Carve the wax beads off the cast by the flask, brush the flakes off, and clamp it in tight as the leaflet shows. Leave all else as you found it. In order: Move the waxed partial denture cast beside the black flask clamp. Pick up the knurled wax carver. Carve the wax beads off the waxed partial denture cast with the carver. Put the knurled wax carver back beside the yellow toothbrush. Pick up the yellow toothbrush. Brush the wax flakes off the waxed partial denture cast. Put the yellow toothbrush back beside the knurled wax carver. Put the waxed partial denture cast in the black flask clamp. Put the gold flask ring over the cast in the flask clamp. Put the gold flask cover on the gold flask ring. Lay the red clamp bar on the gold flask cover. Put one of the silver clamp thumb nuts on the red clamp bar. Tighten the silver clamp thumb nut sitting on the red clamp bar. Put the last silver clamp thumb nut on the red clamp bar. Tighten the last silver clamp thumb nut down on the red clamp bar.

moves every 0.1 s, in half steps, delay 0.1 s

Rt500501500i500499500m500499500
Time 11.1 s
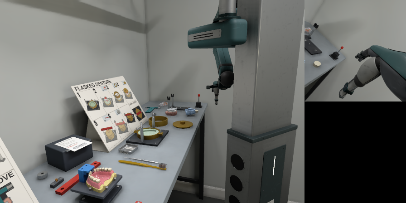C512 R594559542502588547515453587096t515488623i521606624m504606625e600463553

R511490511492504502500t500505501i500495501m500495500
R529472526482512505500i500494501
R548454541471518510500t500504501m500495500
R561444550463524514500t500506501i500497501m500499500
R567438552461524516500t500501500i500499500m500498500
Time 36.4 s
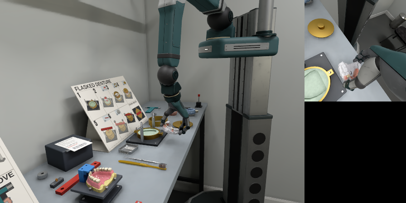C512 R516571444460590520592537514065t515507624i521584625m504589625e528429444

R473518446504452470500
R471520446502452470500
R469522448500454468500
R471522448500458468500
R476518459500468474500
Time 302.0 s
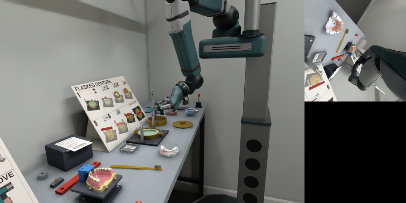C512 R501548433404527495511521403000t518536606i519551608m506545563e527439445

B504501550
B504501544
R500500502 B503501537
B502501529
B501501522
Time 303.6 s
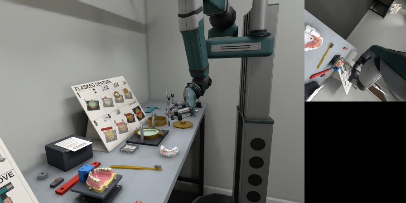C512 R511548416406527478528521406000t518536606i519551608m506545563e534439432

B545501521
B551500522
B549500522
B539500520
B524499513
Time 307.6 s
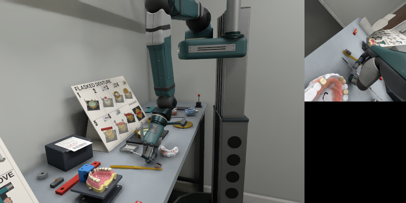C512 R494588409482598493454485412000t518536606i519551608m506545563e509452434

Rt499503499i502494495
Rt499502499i501496497
Rt500501500i499498499
Rt501499500i497501501
R500500500t501497500i499503500
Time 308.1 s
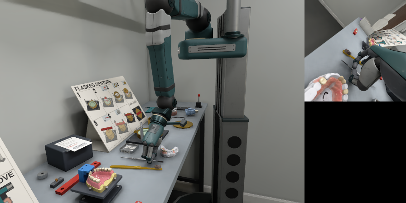C512 R494588409482598493454485412000t517535607i520551608m506545563e509452434

Rt501495500i499506500
Rt500496500i498509500m500499505
Rt500501500m500498507
Rm500498507
Rm500500503
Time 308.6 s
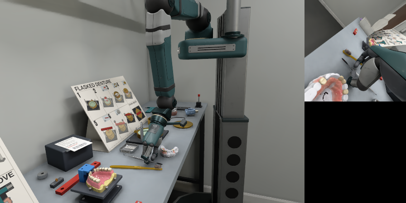C512 R494588409482598493454485412005t518531607i518560608m506543568e509452434

Rm500500502
Rm500500502
Rm500500502
Rm500500502
R500496500t499494500i499506500
R498474498t499493500i499507499m500501502
R490454495500502500500t499495500
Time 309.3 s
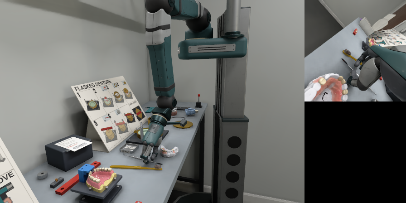C512 R493586409482598493454485412011t517528607i517566608m506543573e509450434

R461462480502504498500i500502500
R436484464504506498500
R436494464504506498500
R453496475
R477498489500502500500
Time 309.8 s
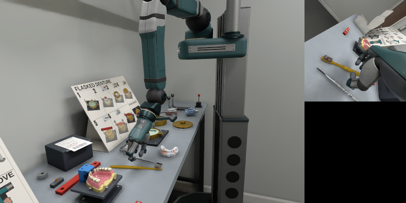C512 R481581402483598496450488414014t517527607i517568608m506543574e506444436

hold
hold
hold
R498514498
R496526496
R496530496
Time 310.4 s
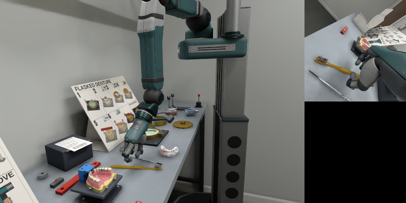C512 R480583401483598496450488414014t517527607i517568608m506543574e505447436

R498526498
R500520500
R500516500
R500510500
hold
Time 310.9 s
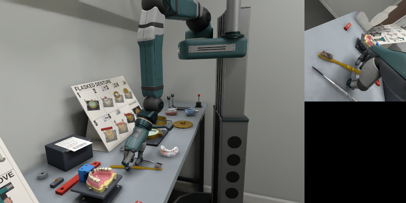C512 R479589400483598496450488414014t517527606i517568608m506543574e505452436

hold
Rt501505500i501495500
hold
Ri500495500
Ri500495500
Ri500495500
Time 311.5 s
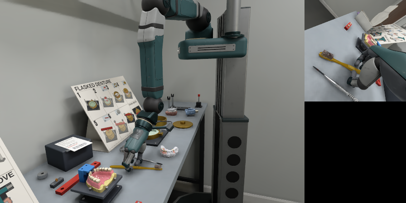C512 R479589400483598496450488414007t517531606i518562608m506543574e505452436

Rt500501501i501495500
Rt500498500i500499499
Rt500501499i500498498m500500499
Rt500502499i500497498m500500497
Rt501503499i501496498
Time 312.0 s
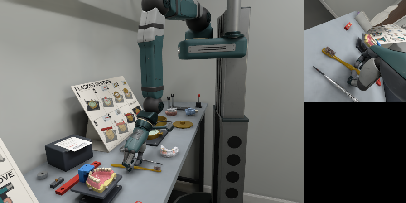C512 R479589400483598496450488414004t517532606i518558607m506543573e505452436

Ri501496499m500500497
Rm500500497
Rm500500497
Rt499502499m500500497
hold
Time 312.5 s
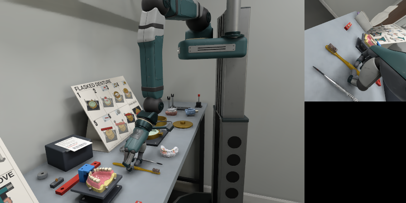C512 R479589400483598496450488414003t518533606i519558608m506544568e505452436

Rm500500497
hold
Rt500506497i501491495m500501499
Rt501513494i503485491
Rt502518490i504481487m500501499
hold
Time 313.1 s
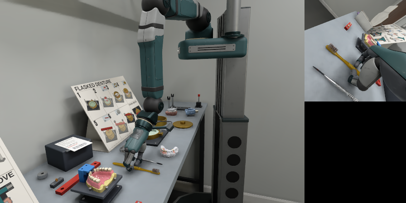C512 R480589400483598496450488414003t518534606i518558608m506545565e505452436

Rt502520488i505480486m500500498
hold
hold
R498498500t501516491i504482489
R498492500t501514493i503485491
R500486500t500512493i503486491
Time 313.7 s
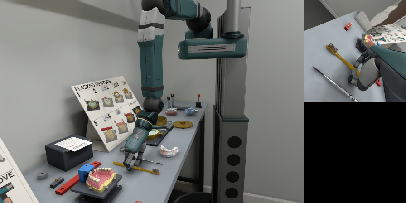C512 R479588400483598496450488414003t518533607i518558609m506545563e505452436

R500482502t500511494i502488492
R500478502t500510494i502489493
R500476500t500510495
R500478500t500509495i502490494
R500480500
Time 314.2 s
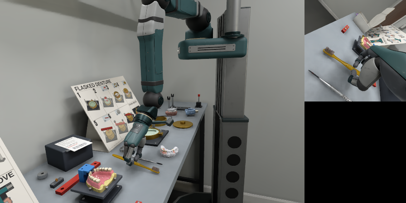C512 R480583400483598496450488414003t517533607i520557608m506545563e505446437

hold
R500494500
Ri502491495
hold
R500502502500502498500t501508495i501491495
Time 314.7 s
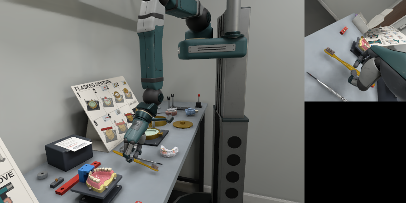C512 R479581400483598496450488414003t517533607i520557608m506545563e506444437

R500514502496508494500
R500526500493514490500
R500528500493514490500
R500526500494510492500
R500522500496506496500
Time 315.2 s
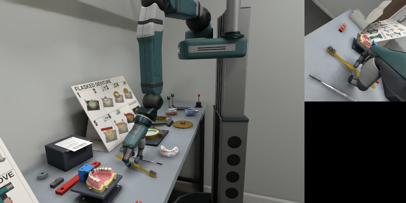C512 R480587400490599493441488420003t518533607i518557609m506545563e505450437

R500520502
hold
hold
R500506500t500506497i501493496
Rt500502499i500497499
Rt500499500i500501500
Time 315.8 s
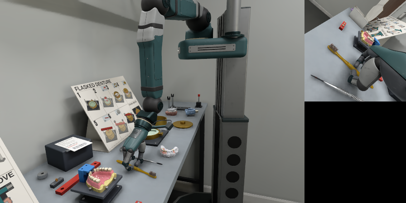C512 R480589400490599492440488421003t518533606i518558609m506545563e505452437

Rt500496500i500503500
Rt500494500i499506500
Rt500492503i499508500m500499505
Rt499492502i499505499m500500506
Rm500500506
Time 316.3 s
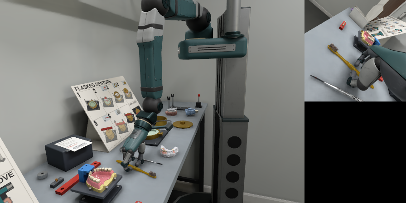C512 R480589400490599492440488421012t518528606i517566608m506544567e505452437

Rt499494501m500500506
hold
Rm500500503
Rt500498500
hold
Rm500500501
Rt500499501
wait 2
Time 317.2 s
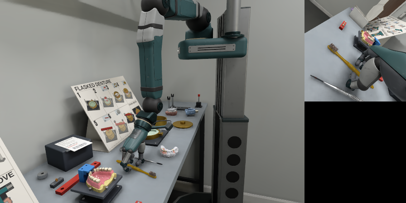C512 R480589400490599492440488421015t517525605i517566608m507544574e505452437

Rt501502502i501495500
Rt501503501
Rt501503501i501495500
Rt500504500i500495500
Ri500495500
Rt500504501i500495500
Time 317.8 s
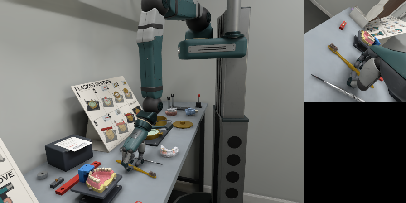C512 R480589400490599492440488421006t517530606i518558608m507544574e505452437

Rt501504501i501495500
Rt501499501i500499500
Rt501501499i501498498m500500499
Rt501502498i501497497m500500497
Rt501504499i501496498
Rm500500497
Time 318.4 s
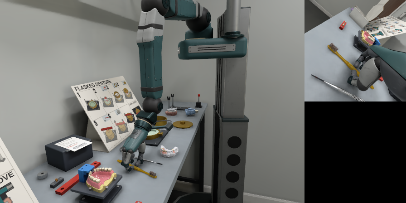C512 R480589400490599492440488421003t518533606i519557608m507544572e505453437

Rt500502500m500500497
Rm500500497
hold
Rt500501499m500500497
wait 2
Rm500500501
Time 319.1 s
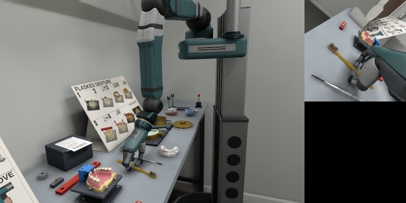C512 R480589400490599492440488421002t518533606i519557608m507544566e505452437

Rm500500503
Ri500495498
Rm500500502
Rm500500502
Rt500502499
hold
Rt500503498i501494497
R498500502
R498496502t500504498i501493497m500500499
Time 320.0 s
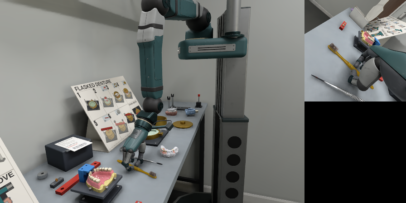C512 R480589400490599492440488421002t518533606i518557608m507544571e505452437

R500490500i501492496
R500484500
R500480500t500505497i502491495m500500499
R500480500
R500484500t500506497i502490494m500500499
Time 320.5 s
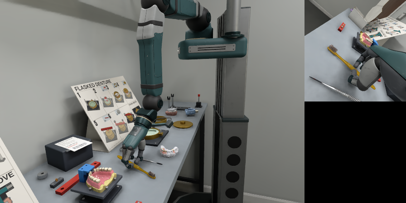C512 R480585400490599492440488421002t518534606i518557609m507544569e505448437

R500490500
Rt500507496i502489493m500500499
R500500502
Rt500508496i503488492m500500499
hold
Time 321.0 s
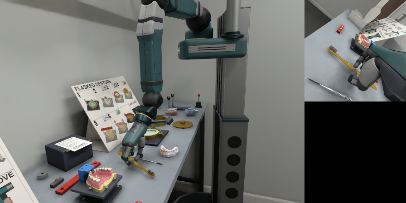C512 R480584400490599492440488421001t518534606i518557609m507544568e505447437

Rt500509495i503487491m500500499
R500478500m500501498
R500450500t500510495
R508430500506488506500t500508496m500501497
R520426503513474517500t500507497i503488492
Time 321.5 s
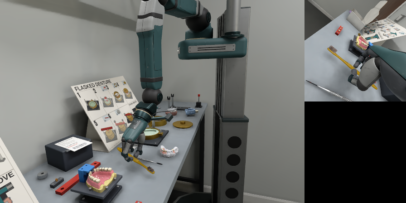C512 R480577400490599492441488420001t518535605i518557609m507545566e506438438

R530438504519462525500t499506497i502489492m500500498
R534458504522454529500i502490493
R536470504522452531500t499505498
R536472504522452531500
R538474506522450531500t499504498m500500499
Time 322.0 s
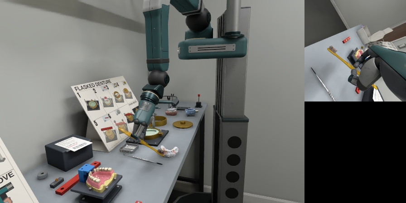C512 R487564402466594501478494403001t518535605i518557609m507545563e513426437

R538474506522450531500
R538474506520452533500
R538476508518452533500
R535476510520452533500
R535474510520450533500
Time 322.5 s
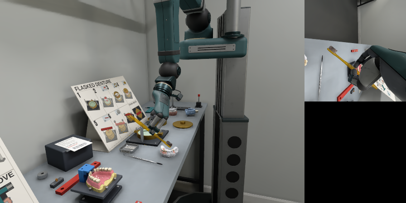C512 R496556404439579496523513403001t518535605i518557609m507545562e520420435

R535474510518452535500
R535476512516452535500
R533476512516452535500
R531476510518452535500
R531476512516452535500
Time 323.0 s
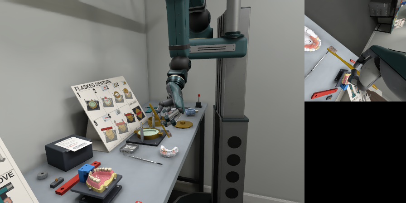C512 R504549406423558476553540426001t518535605i518557609m507545562e527415434

R529476512514454535500
R523482509510464529500
R516488507507476518500
R508492502505488510500
Rt498503499
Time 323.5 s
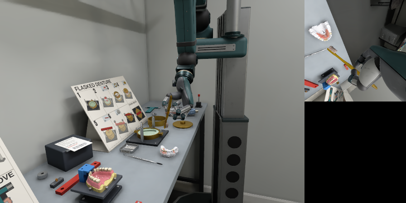C512 R511543407421542455561561450001t518535605i518557609m507545562e531412434

hold
R500500502500500500500
hold
hold
R500500500 B499500497
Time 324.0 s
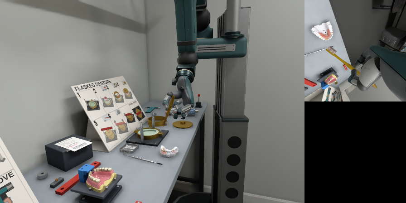C512 R511543407421542455561562451001t517534606i518557609m507545562e531412434

B497500491
B494500483
B491500475
R500500500 B489500467
B486501459
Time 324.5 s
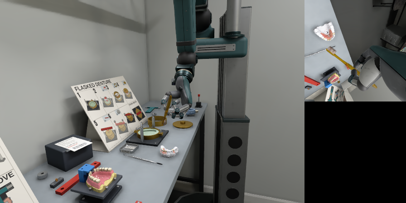C512 R508543410419542459558562448001t517534606i518557609m507545562e530412437

R498500502 B484501452
B482501446
B480501441
B477501434
B475502429
